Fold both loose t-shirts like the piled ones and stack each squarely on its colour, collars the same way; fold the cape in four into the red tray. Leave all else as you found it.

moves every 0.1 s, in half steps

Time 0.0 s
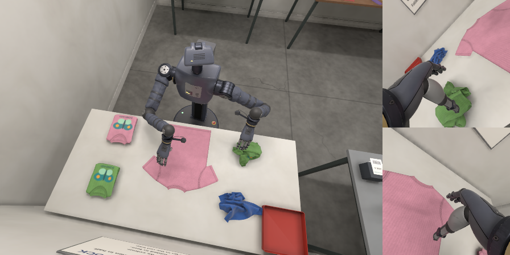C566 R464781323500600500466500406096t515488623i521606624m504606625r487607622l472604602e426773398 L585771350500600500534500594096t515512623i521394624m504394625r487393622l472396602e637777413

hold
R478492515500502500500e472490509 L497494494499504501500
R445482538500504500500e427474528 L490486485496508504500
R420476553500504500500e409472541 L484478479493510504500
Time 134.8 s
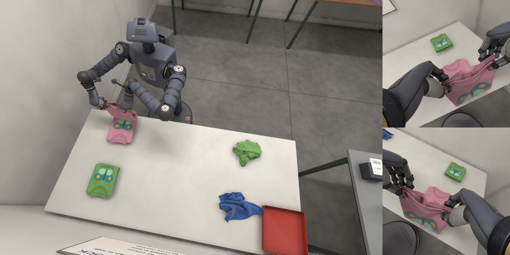C566 R354761408536593512495515401005t516538624i521558625m504559625r487554622l473556609e312766483 L387761403469593520520486597005t514463625i521443626m504442626r487450622l472448609e466711366

R494508456518500498500e495470459 L494508456518500498500
R494508456517500499500e496468458 L496508455518500498500e539536490
R494508456516500498500e504478455 L494508456518500498500
R495512459516500498500e509482456 L495514459517500499500
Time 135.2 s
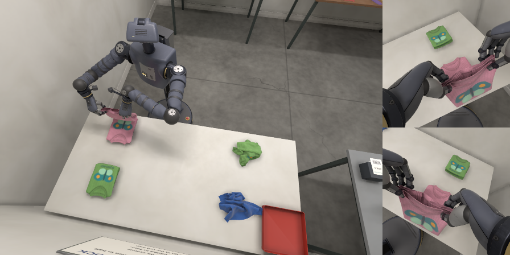C566 R352763399537590524495528404005t516538624i521558625m504559625r487554622l473556609e312760473 L385763394471590532519472594005t515463625i521443626m504442625r487450622l472448609e475718365

R496516461516502498500e506478464 L496516461516500498500
R496518461516502498500e503474467 L496518461516500498500
R495522462516500498500 L496520461516498498500
R495524462516500498500 L495524462516500498500
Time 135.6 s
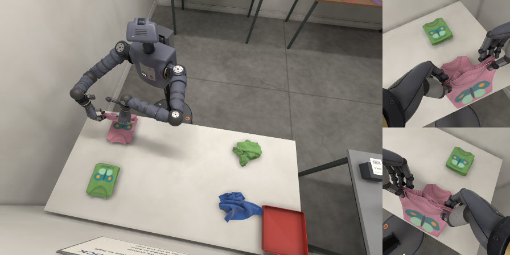C566 R351767391538586535496540408005t516538624i521558625m504559625r487554622l473556609e314755465 L384767386472586543519461590005t515463625i521443626m504442625r487450622l472448609e479723364

R495526462516500498500 L496528461516500498500
R496528461516500498500 L496530461516500498500
R498526468513500498500 L498526468514500500500
R497514483 L498514484
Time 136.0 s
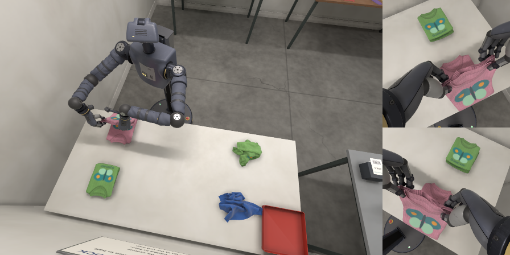C566 R350772384540581544496549413005t516538624i521558625m504559625r487554622l473556609e319754456 L384773379473581552518451585005t515463625i521443626m504442625r487450622l472448609e482728364

L498502496
R500498503
hold
hold
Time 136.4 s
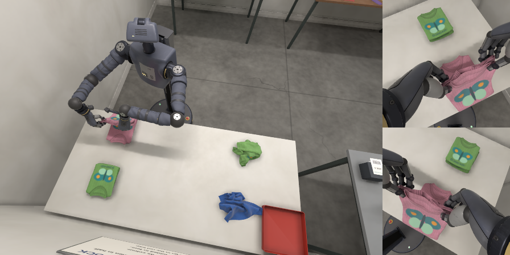C566 R350772384540581543496549413005t516538624i521558625m504559625r487554622l473556609e319754456 L383772379473581552519451585005t515463625i521443626m504442625r487450622l472448609e482728364

hold
R501500499
hold
hold
hold
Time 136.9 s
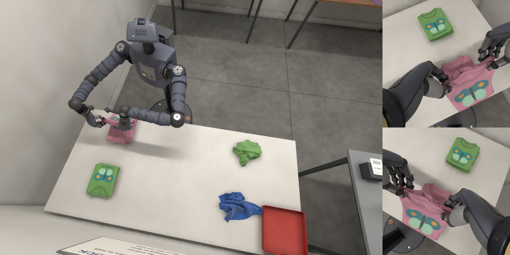C566 R351772383540581543496549413005t516538624i521558625m504559625r487554622l473556609e319754456 L383772379473581552519451585005t515463625i521443626m504442625r487450622l472448609e482728364

hold
R500516486506500500500 L500516486504500498500
R498532470508500500500 L498532470507500498500
R496538463508500500500 L498540465510500498500
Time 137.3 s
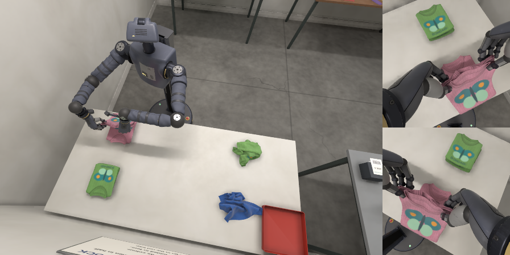C566 R350777380540579547496552415005t516538624i521558625m504559625r487554622l473556609e321754453 L383777375474579555518448584005t515463625i521443626m504442625r487450622l472448609e482730364

R496538466508500500500 L498538465510498498500
R498536470508500500500 L496536472508498500500
R498536476508500500500 L496536475508500500500
R498536479508500500500 L498536479510500498500e493514502
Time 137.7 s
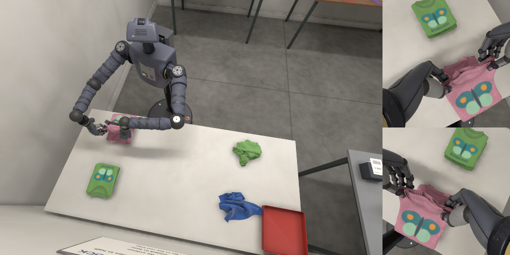C566 R350785374540575552497558419005t516538624i521558625m504559625r487554622l473556609e326753446 L382785369474575560517442580005t515463625i521443626m504442625r487450622l472448609e481735365

R498536479508500500500 L498536479508500500500
R498536482507500498500 L499536483506500500500
R500536486504500498500 L500536486504500498500
R498534487503502500500 L498534487504500498500
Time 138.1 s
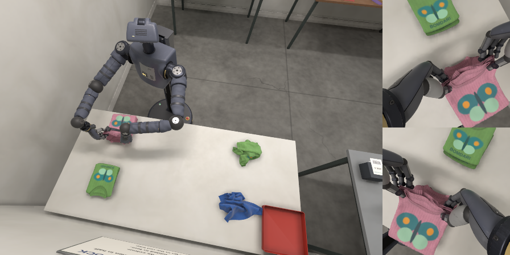C566 R349792370541572556498562422005t516538624i521558625m504559625r487554622l473556609e331752442 L382793366475573564517438577005t515463625i521443626m504442625r487450622l472448609e480739365

R498534490504500501500 L497534489504500498500
R498534490506500500500 L498534490503498500500
R500534492 L500534492504500501500
R500534494503500500500 L501532493506500500500
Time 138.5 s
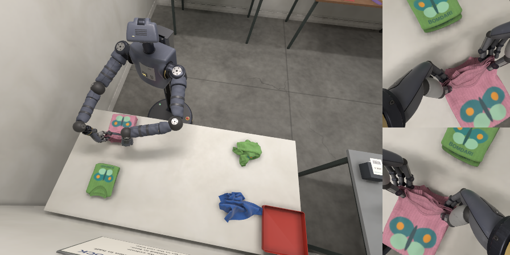C566 R349800368541570558498565424005t516538624i521558625m504559625r487554622l473556609e336752438 L382800364475570567517435574005t515463625i521443626m504443625r487450622l472448609e478743366

R498530496504500501500 L500530497
R500518497503500500500 L499518499
L500506500500500500500
hold
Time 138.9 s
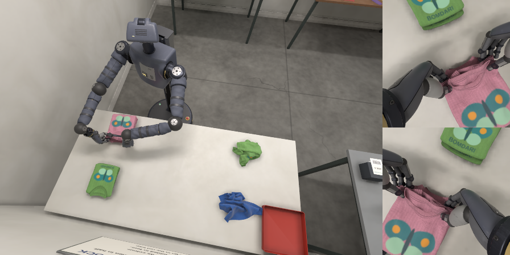C566 R349803368541569559498566425005t516538624i521558625m504559625r487554622l473556609e339752436 L382803363475569567517434574005t515463625i521443626m504443625r487450622l472448609e477745366

hold
L500500500
hold
hold
R499500501
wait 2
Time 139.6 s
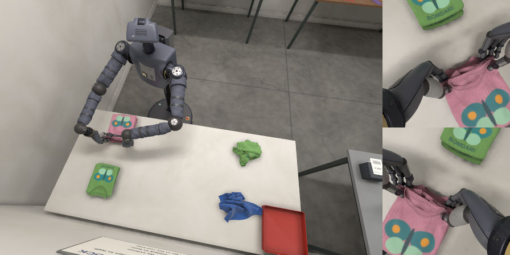C566 R349803368541569559498566425005t516538624i521558625m504559625r487554622l473556609e338752436 L382803363475570567517435574005t515463625i521443626m504443625r487450622l472448609e477745366

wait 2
Rt500503499i500498500l500501500 Lr500499500l500499500
Rt499500500i500499500r500502500l500502500 Lt500499499i501500500m500499500r500496500l500496500
Rt499498501i500500501r500504500l500504500 Lt500501499i500499500r500492500l501493500
Rt499497500r500505500l500504500 Lt500502500i500498500r500492500l500494500
Lt500501500m500499500l500494500
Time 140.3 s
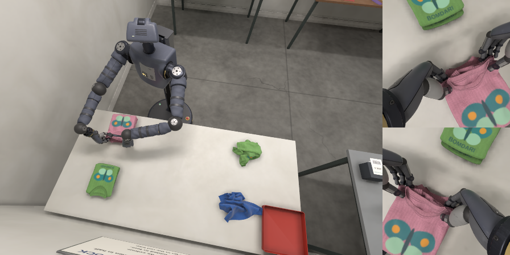C566 R349803368541569559498566425008t515535624i521559626m504558625r487558622l473560609e338752436 L382803363475570567517435574008t515465625i521442626m504442625r487442622l472441609e477745366

Rl500502500 Lt500501500i500499499l500497500
Rt500496500i500502499m500503500r500503500l500503500 Lt500503499i500497499m500497500r500497500l500496500
Rt500497500l500503500 L500500500l500497500
Rt500498500i500502500 Li500498500
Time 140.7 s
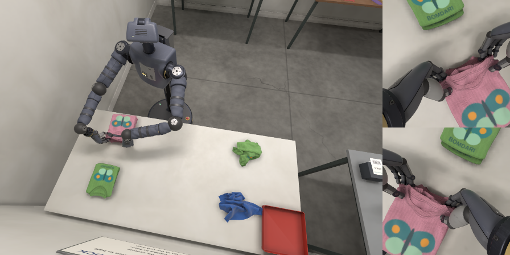C566 R349803368541569559498566425013t515532624i521560625m504561625r487561622l473563609e338752436 L382803363475570567517435574013t515468624i521439625m504439625r487439622l472437609e477745366

Lt500501500
R500500500t500498500i500503500m500503500r500503500l500503500 Lt500502500i500497500m500497500r500497500l500497500
L500500500i500498500
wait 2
Rt500497500i500503500m500503500r500503500l500503500 Lt500503500i500497500m500497500r500497500l500497500
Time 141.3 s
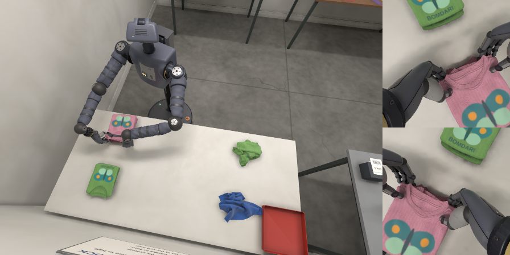C566 R349803368541569559498566425018t515530624i521564625m504564625r487564622l472566609e338752436 L382803363475570567517435574018t515470624i521437625m504436625r487436622l472434609e477745366

R501500499 L500500500
Lm500498500
hold
Rt500497500i500503500m500503500r500502500l500503500 Lt501503500i500497500m500497500r500497500l500497500
R499500499r500502500 L499500499
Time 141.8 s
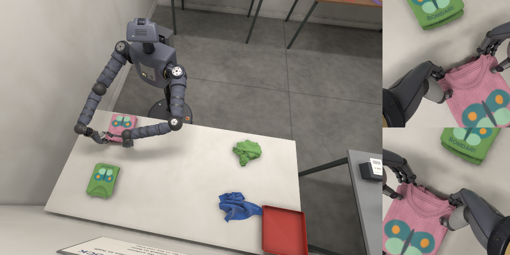C566 R349803367541569559498566425026t515527624i521567625m504567625r487568622l472570609e339752436 L382803363475570567517435574026t515473624i521433625m504432625r487432621l472430609e477745366

Lm500498500
Rr500502500
R500500497496500502500t500498500i500501500m499502500r500503500l500501500 L500500494497500500500t500502500i500499500m500499500r500498500l500499500
R498498490489500500500r500503500 L498498487490500502500r500497500
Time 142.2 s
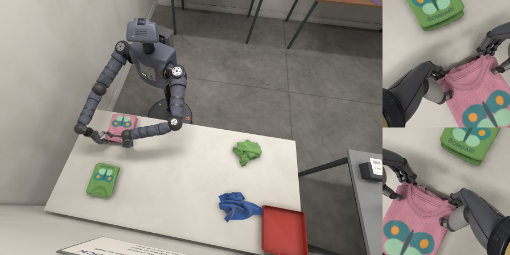C566 R349803367541571558497564423030t515524624i521569625m504569625r487569622l472572609e339752436 L382803362475571566517436575029t515476624i521431625m504431625r487430621l472428609e477745366

R497498480483500501500t500498500i500502500m500502500r500504500l500502500 L495496479483500503500i500498500m500498500l500498500
R495496473482500502500 L494494475482500502500
R496494472480500503500t501498500i500502500m500502500l500502500 L495494473482500502500t500502500i500498500m500498500r500499500l501498500e496482496
R496492475482500502500 L496494475482500502500
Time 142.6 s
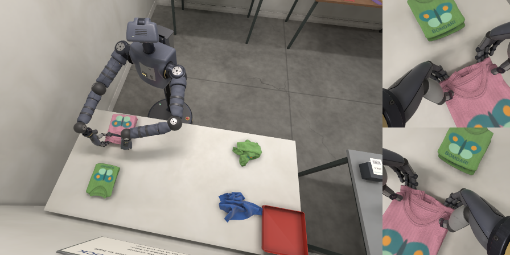C566 R348802361540579547497553415033t515523624i521571625m504571625r487573622l472574609e337753437 L380802356474578556518447583033t515477624i521429625m504429625r487428621l472426609e477743366

R494490483482500502500t500498500i500502500m500502500r500501500l500502500 L502488483480500503500t500503500i500498500m500498500r500498500l500498500
R494480492477500504500 L507480493477500504500
R493468499477502504500t500498500i500502500m500502500r500502500l500502500 L510468498476500502500t500502500i500498500m500498500r500498500l500498500
R490458502477502504500r500501500e462506538 L511456500476500502500
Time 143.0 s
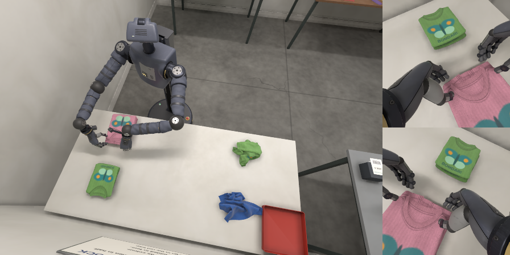C566 R346797358538586534495539408037t515521624i521573625m504573625r487574622l472576609e332756442 L382798354472586542519462590037t515479624i521427625m504427625r487426621l472424609e480739365

R487450502476500502500t500497500i500502500m500502500r500502500l500502500 L513450498477500504500t500502501i500498501m500498500r500498500l500498500
R486446506476500502500 L513448498477500504500
R486446512479500502500i500502500m500502500l500502500 L513446504479500502500t500502500i500498500m500498500r500498500l500498500
R486446517482500502500r500501500 L514446511482500502500t500501500
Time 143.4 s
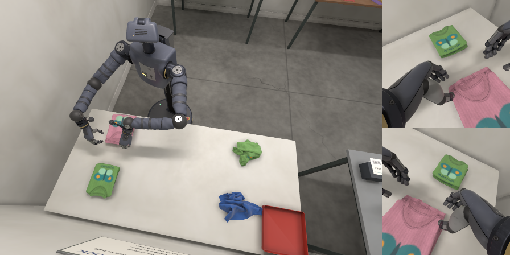C566 R343786359536591519494523403042t515519624i522575625m504576625r487576622l472578609e325756450 L384786354470591528520478595041t515481624i521425626m504425625r487424621l472422609e485734365

R487446529483500501500t500499500r500501500l500502500 L518446522483500503500t500502500l500498500
R488446541483500501500 L522446535484500502500t500501500m500499500r500499500l500499500e523468499
R490444554484500502500t500498500i499501500m500501500r500501500 L527442547483500501500t500501500i500499500m500499500r500499500l500499500
R489440564483500503500r500501500 L531442557483500501500t500501500l500499500
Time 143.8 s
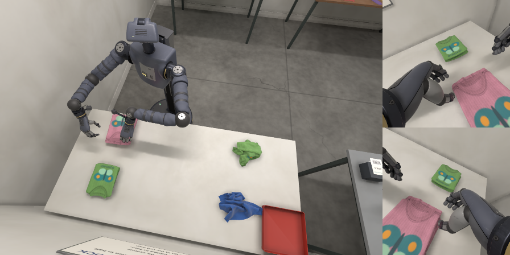C566 R340774369534594507494510401044t515517624i521576625m504577625r487577622l472579609e317757461 L390774361468594515520491598044t515483624i521424625m504423625r487423621l472421609e489727364

R489440572483498501500i500502500m500502500r500502500l500501500 L533440567483500503500i500498500m500499500r500499500
R491438579483498501500m500501500 L538438574484500502500t500501500i500499500m500499500r500499500l500499500
R493450562487500502500 L529450560487500502500
R495476531 L514476529
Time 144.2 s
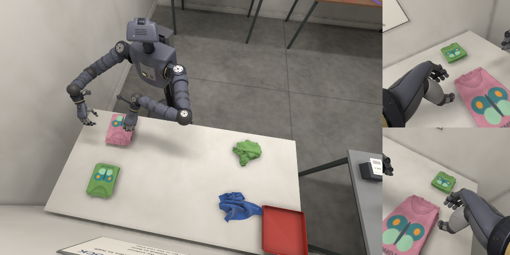C566 R339763383533594496494498400046t515517624i521578625m504578625r487578622l472580609e310757476 L396763374466594505519502598046t515484624i521423625m504422625r487422621l472420609e492722365

R500496506
L498504496501502499500
hold
hold
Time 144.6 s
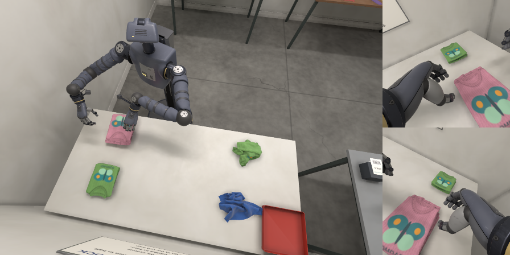C566 R339763382533594497494499400046t515517624i521578625m504578625r487578622l472580609e310757477 L396763374467594505520501598046t515484624i521423625m504422625r487422621l472420609e492722365

hold
hold
R499500499 L500500500
hold
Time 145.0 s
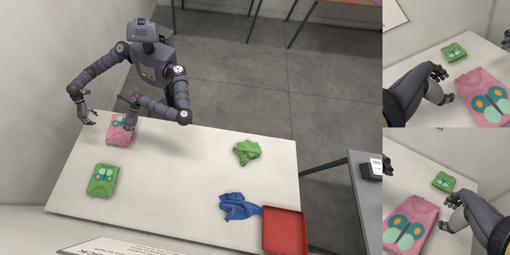C566 R338763382533594497494499400046t515517624i521578625m504578625r487578622l472580609e310757477 L396763374467594506520501598046t515484624i521423625m504422625r487422621l472420609e492722365

hold
hold
B500500498
B500500492
